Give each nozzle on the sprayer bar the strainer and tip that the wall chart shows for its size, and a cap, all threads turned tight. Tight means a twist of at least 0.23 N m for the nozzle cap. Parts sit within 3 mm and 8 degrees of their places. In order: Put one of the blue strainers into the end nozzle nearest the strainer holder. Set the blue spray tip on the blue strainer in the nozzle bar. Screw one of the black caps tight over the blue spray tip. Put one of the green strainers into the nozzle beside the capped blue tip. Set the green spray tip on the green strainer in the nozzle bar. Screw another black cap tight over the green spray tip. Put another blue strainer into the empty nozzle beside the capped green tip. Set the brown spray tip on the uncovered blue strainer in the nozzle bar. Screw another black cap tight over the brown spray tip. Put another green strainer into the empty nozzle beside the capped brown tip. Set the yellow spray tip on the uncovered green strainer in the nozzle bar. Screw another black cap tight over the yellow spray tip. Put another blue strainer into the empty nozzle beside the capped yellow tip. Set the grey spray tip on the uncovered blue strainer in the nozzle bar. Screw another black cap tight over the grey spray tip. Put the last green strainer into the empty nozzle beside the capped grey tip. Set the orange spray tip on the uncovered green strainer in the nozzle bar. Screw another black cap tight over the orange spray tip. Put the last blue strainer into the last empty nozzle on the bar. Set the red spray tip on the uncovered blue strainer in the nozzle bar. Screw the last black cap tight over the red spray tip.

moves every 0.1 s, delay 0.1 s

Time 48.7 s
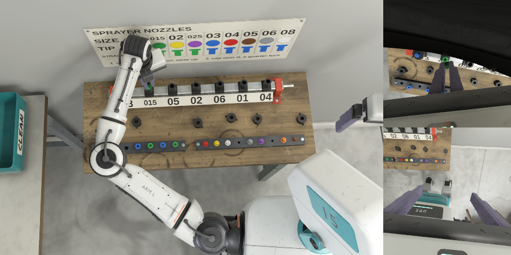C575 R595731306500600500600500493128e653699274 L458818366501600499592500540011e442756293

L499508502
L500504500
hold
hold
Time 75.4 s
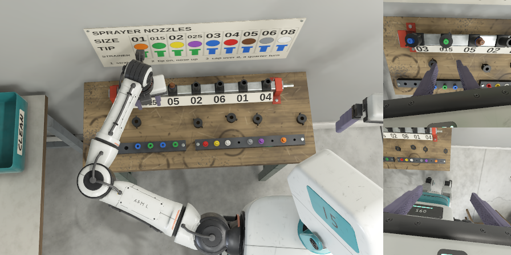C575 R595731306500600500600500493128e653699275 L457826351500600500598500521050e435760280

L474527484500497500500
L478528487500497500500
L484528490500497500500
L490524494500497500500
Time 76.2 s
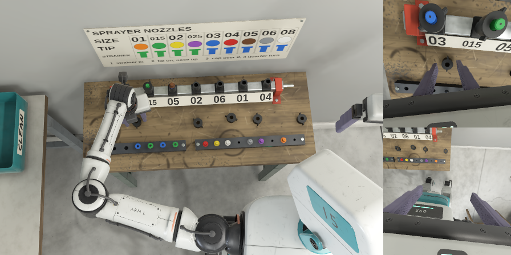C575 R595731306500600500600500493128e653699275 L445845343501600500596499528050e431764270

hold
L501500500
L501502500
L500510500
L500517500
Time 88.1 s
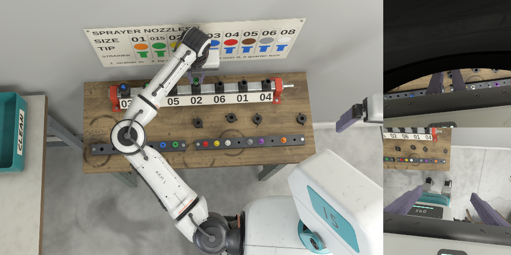C575 R595731306500600500600500493128e653699275 L497814368500600499600500504018e455753307

hold
hold
hold
hold
L500504500
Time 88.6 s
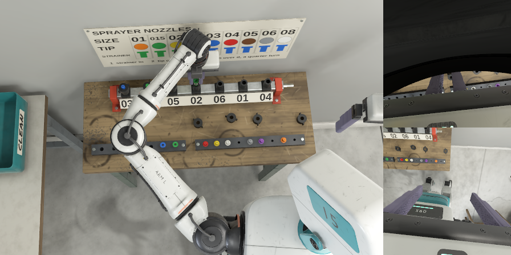C575 R595731306500600500600500493128e653699275 L497817369500600500600500504018e455753307

L500508500
L500513500
L500517500
L500518500
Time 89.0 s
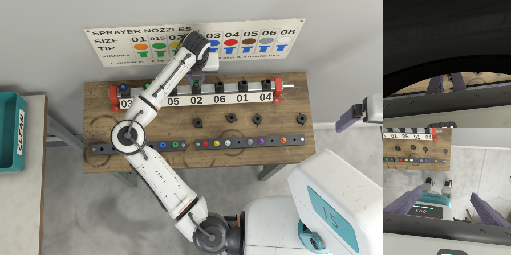C575 R595731306500600500600500493128e653699275 L497821369500600500600500504018e455755307

L500515500
L500509500
hold
L500500500
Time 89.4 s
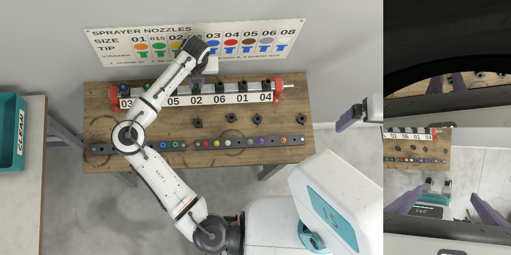C575 R595731306500600500600500493128e653699275 L497826369500600500600500504018e454757307

hold
L500500500500500500510
L500500500500500500508
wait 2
L500499500
L500493500
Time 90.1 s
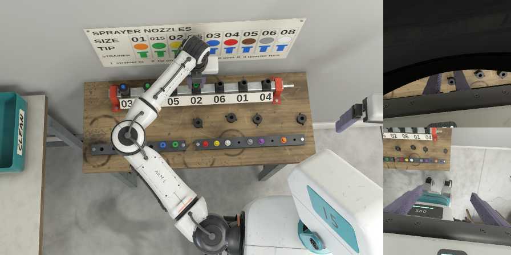C575 R595731306500600500600500493128e653699275 L497826369500600500600500504026e454758307

L501487498
L504485487500498500500
L507488474500497500500
L510495464500497500500e485496485
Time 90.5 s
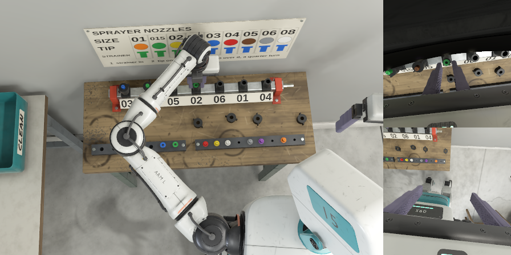C575 R595731306500600500600500493128e653699275 L498822366500600500600500505026e453756306

L514504459500497500500e486497485
L516510457500497500500
L516514458499497500500
L516517459499497499500
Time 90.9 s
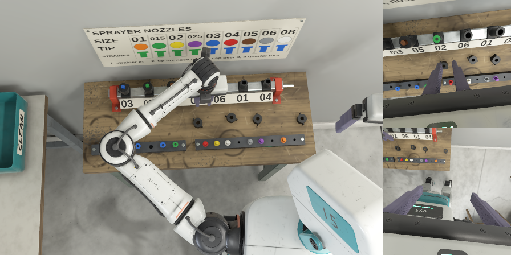C575 R595731306500600500600500493128e653700275 L503822352500600501600500509026e447755299

L516521460499497499500
L515524462499497500500
L514526465499497500500
L512527473
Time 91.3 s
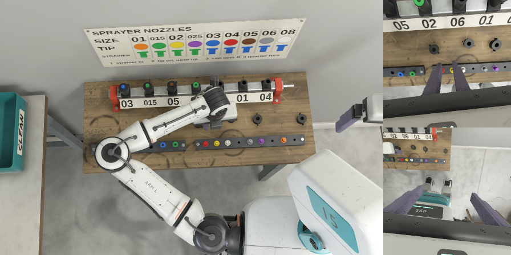C575 R595731306500600500600500493128e653700275 L511831332500600501599500514026e445759297

L508527481500498499500
L504524490e502507502
L501519497499499500500e502505503
L500510500e502503502
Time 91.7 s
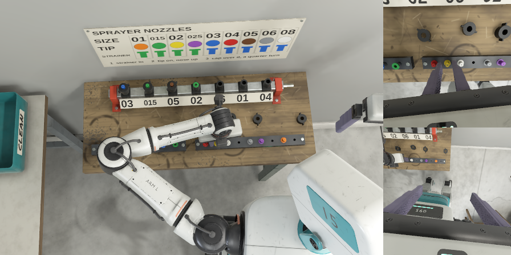C575 R595731306500600500600500493128e653699275 L514843323500600501599500517026e445763297

Le500501500
hold
L500500500
hold
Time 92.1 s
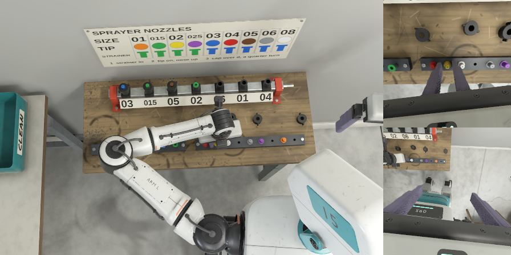C575 R595731306500600500600500493128e653699275 L514845323500600500598500517026e445764298

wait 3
L501500501
hold
L500500500
hold
L500500500500500500481
hold
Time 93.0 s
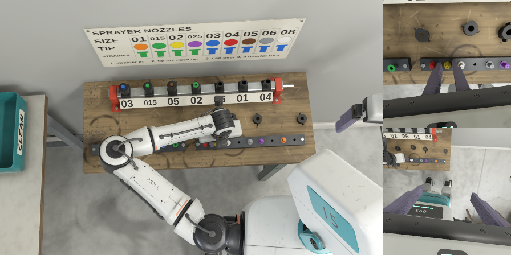C575 R595731306500600500600500493128e653699275 L515845323500600500598500517026e445764298

hold
hold
hold
hold
L500496500
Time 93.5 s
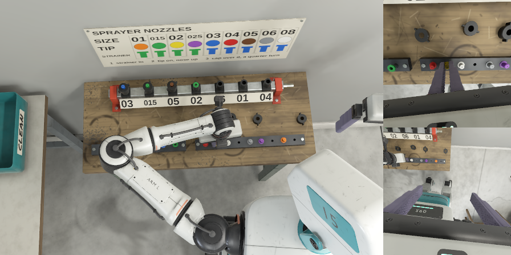C575 R595731306500600500600500493128e653699275 L515845323500600500598500517011e445764298

L500487500
L498478505
L495472513
L491470524
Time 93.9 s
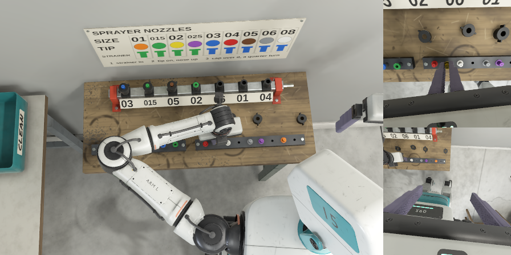C575 R595731306500600500600500493128e653699275 L514840324500600500599500517011e445762297

L488470533500500500500
L486472538
L485475541e505489505
L485478542e508489508
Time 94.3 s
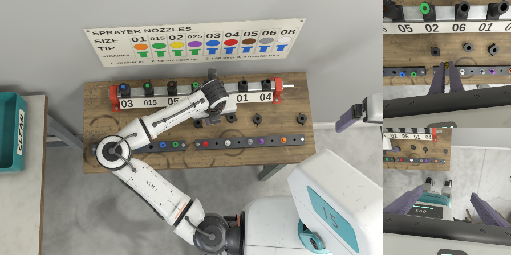C575 R595731306500600500600500493128e653699275 L509826339501600499598500517011e445758298

L484480543e510492510
L484483543e512495512
L484487543e514495513
L486494539
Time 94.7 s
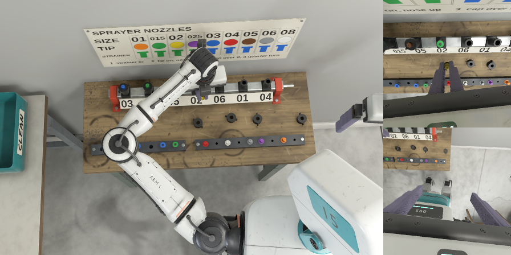C575 R595731306500600500600500493128e653699275 L502818356501600499598500517011e450754302

L489503529
L493510518
L497512507
L500510501
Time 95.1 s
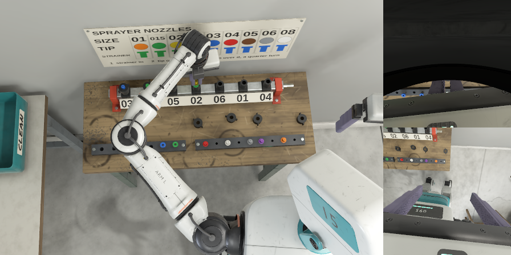C575 R595731306500600500600500493128e653700275 L497818369500600500599500517011e455754307

hold
hold
hold
L500503500
L499505500
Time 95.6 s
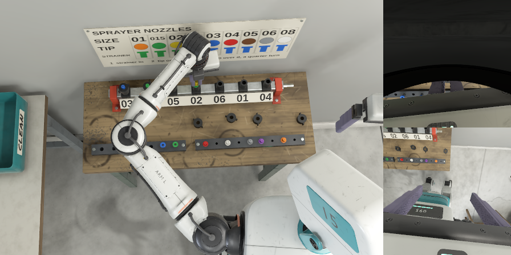C575 R595731306500600500600500493128e653700275 L497821369500600500598500517011e455755307

L499507499
L500507499
L501505500
hold
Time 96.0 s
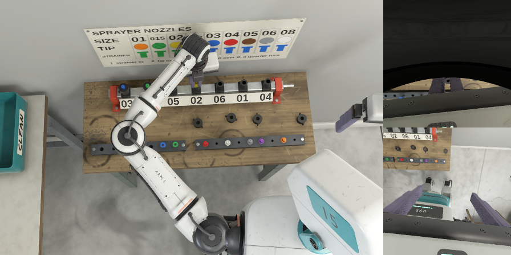C575 R595731306500600500600500493128e653700275 L497823369500600500598500517011e454756307

hold
hold
L500500500500500500511
hold
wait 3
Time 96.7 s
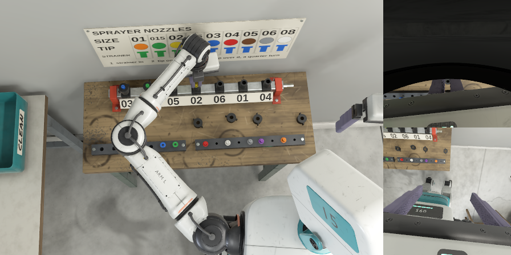C575 R595731306500600500600500493128e653700275 L497824369500600500598500517011e455757307

hold
L500495500500496500500
L500486500500488500500
L500486492500482500528
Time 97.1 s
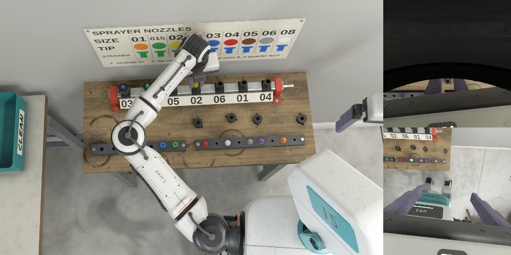C575 R595731306500600500600500493128e653700275 L497823369500600500598500520022e454756307

L501498476500481500500
L501512465500481500500e480502481
L502524460500481500500e479505479
L502531460500481500500
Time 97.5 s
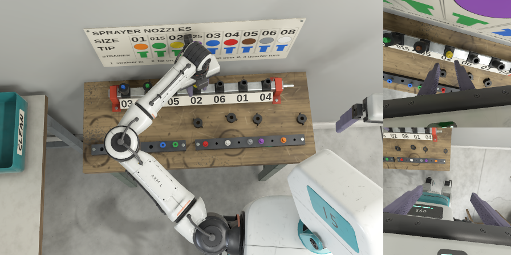C575 R595731306500600500600500493128e653699275 L498822360500600500589500546049e449756302

L502535463499481500500
L501534470499481500500
L501531480499481500500
L500525490499481500500
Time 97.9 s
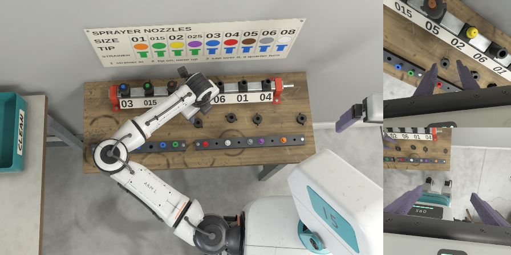C575 R595731306500600500600500493128e653699275 L499836344499600501572500569050e443760295

L500518497500481499500
L500511500500485499500
L500505500500493500500
hold
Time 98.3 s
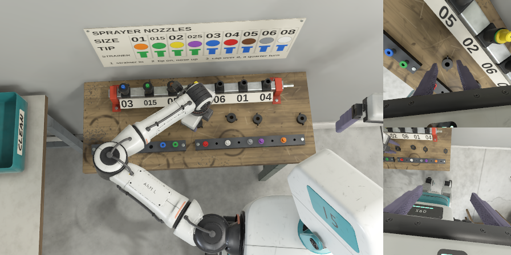C575 R595731306500600500600500493128e653699275 L499845342500600500551500586050e442764294

hold
hold
L500510500
L500518500500500500473e502503503
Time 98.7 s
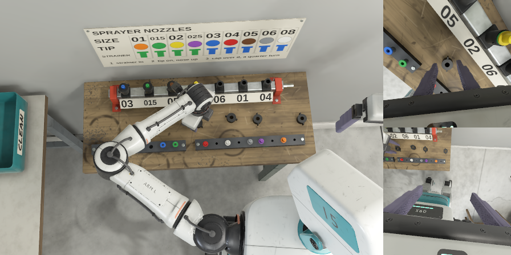C575 R595731306500600500600500493128e653699275 L499845342500600500550500586050e442764294

L500514500
hold
hold
L500500500
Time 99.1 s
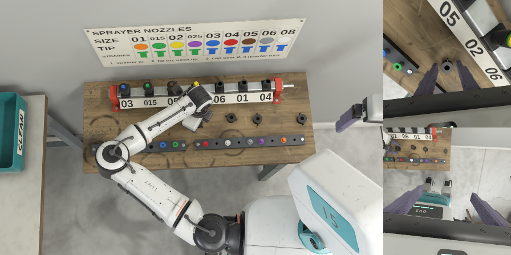C575 R595731306500600500600500493128e653699275 L499850342500600500550500586038e443765295

hold
hold
hold
L500490500500500500490
L500478500
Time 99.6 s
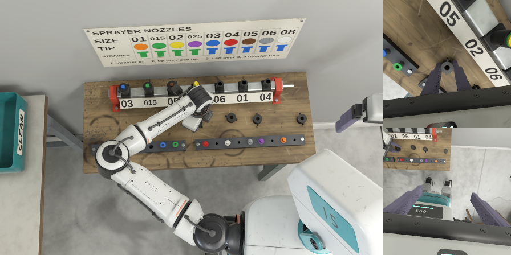C575 R595731306500600500600500493128e653699275 L499850342500600500550500586031e443765295

L500466502500501500500
L500459504500502500500
L500457508500502500500
L500457513499502500500e505483505
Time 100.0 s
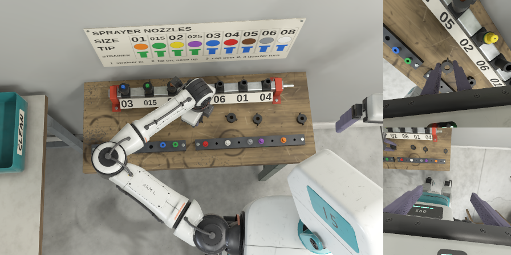C575 R595731306500600500600500493128e653699275 L499834343500600501552499585030e442761294

L499459518499502500500
L499462522500503501500
L499466526500503501500
L499470531500502500500
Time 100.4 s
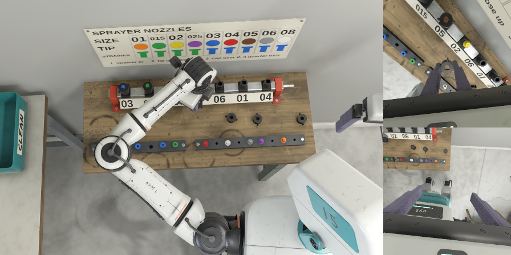C575 R595731306500600500600500493128e653700275 L498819350500600500555500584030e445754297

L498483537501502500500
L498498538501503500500
L498516527
L499528515501502500500e506507507
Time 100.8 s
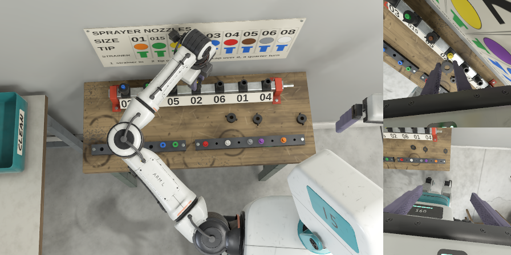C575 R595731306500600500600500493128e653700274 L498811366500600499558500581030e453752305

L499530506
L499523502
L500513500
hold
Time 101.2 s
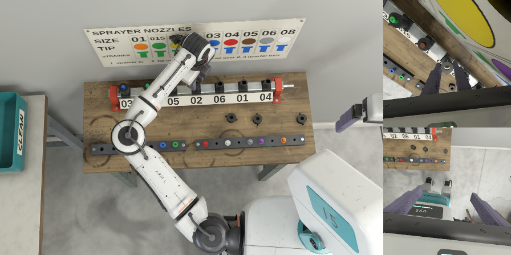C575 R595731306500600500600500493128e653700275 L497823369500600500559500580030e455755307

hold
hold
L500502499
L500504499
L500507500
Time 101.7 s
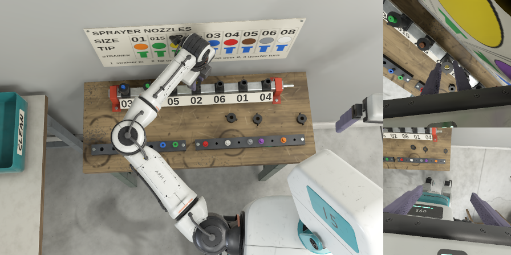C575 R595731306500600500600500493128e653700275 L497823369500600500559500580030e454756307

L500507500
L500505501
hold
hold
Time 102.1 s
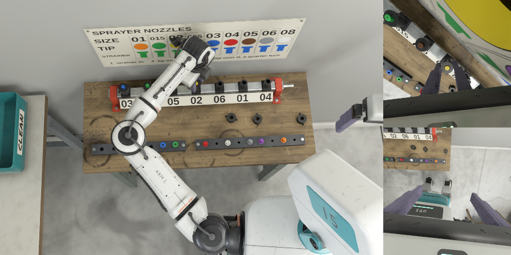C575 R595731306500600500600500493128e653700275 L497826369500600500559500580030e454757307

L500500500
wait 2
L500503500
L500505499500504500500
L500504499500523500500
L500502500500544500500
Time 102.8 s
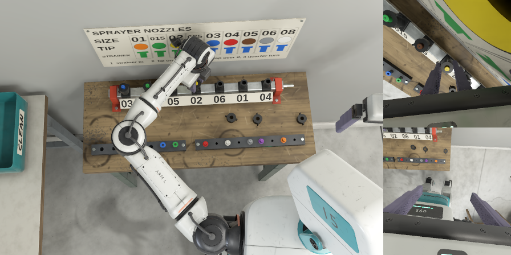C575 R595731306500600500600500493128e653700275 L497827369500600500561500579030e454757307

L500502500500554500500e500500500
L500502500500555500500
L500501500500555500500
L500501500500556500500
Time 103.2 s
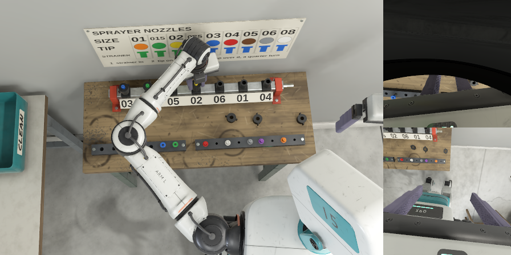C575 R595731306500600500600500493128e653699275 L497827369500600500596500528030e454758307

L500501500500556500500e500500500
L500500500500552500500
L500500500500533500500
hold
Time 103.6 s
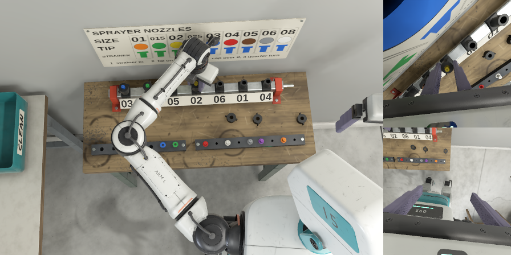C575 R595731306500600500600500493128e653699275 L497827369500600500586500449030e454759307

L500499500500504500500
hold
hold
L500499500500500500517
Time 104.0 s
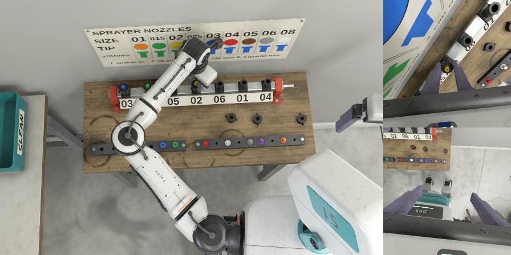C575 R595731306500600500600500493128e653699275 L497828369500600500574500433031e454759307

hold
hold
hold
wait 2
L500498500
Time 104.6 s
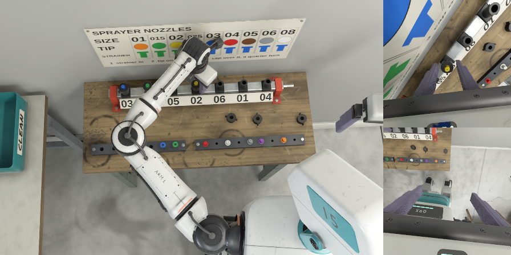C575 R595731306500600500600500493128e653699275 L497827369500600500574500433048e454759307

L500486500
L498474497500499500482
L486476486500494500500
L473485474500489500500e474493473
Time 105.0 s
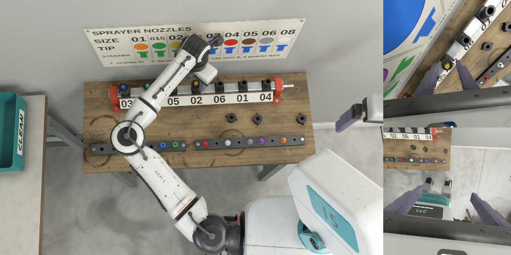C575 R595731306500600500600500493128e653699275 L497823369500600500575500433048e454757307

L465496467500486500500
L463504464499485500500
L463509464499485500500
L464511465499486500500
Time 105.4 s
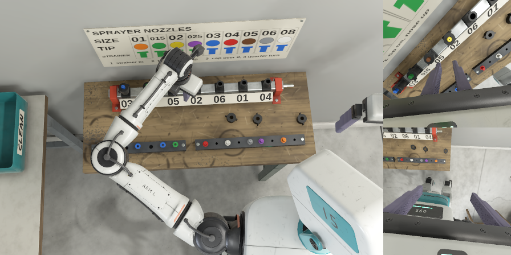C575 R595731306500600500600500493128e653699275 L485818357500600501585501447030e442757292

L464513465499486500500
L464514465499485500500
L465516466499485500500
L465518466499486500500
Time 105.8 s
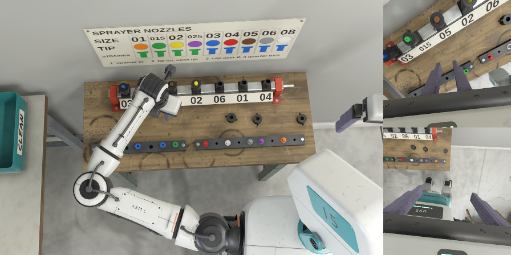C575 R595731306500600500600500493128e653699275 L468824340500600501595500470030e432761273

L466520467499486500500
L468521469500486500500
L474523475500486501500
L482524482499486501500
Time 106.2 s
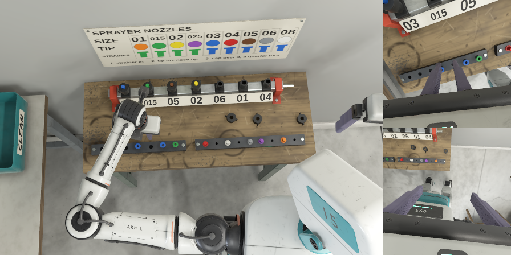C575 R595731306500600500600500493128e653699275 L455831327500600500599500488030e428765254

L491522491499492500500
L497518498
L499510500
L500503500
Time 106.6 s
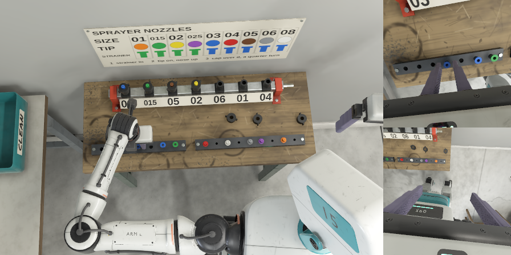C575 R595731306500600500600500493128e653699275 L448842320500600500600500504030e428765249

hold
hold
L500500500500499500485
hold
L500500500500500500500
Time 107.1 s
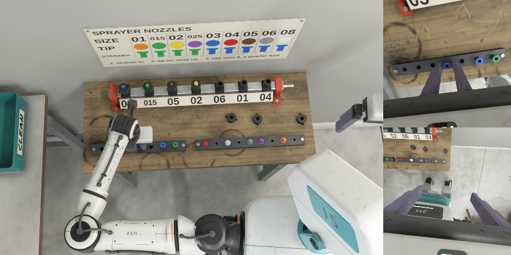C575 R595731306500600500600500493128e653699275 L448843320500600500600500504030e428765249

hold
hold
hold
L500494500500500500496
L500484500
